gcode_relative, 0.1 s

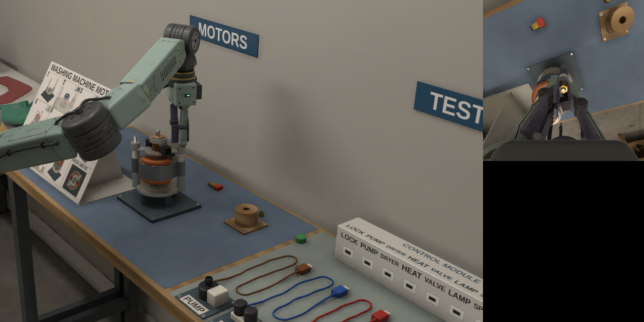R 674 -175 188, 0 0 -100, -33 -95 0, 13. Base. Camera -238 -1481 791, 60 70 -38, 77 -64 4

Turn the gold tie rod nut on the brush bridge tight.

G91 G1 X0.0 Y0.0 Z0.0 A0.0 B0.0 C0.0 S0.3
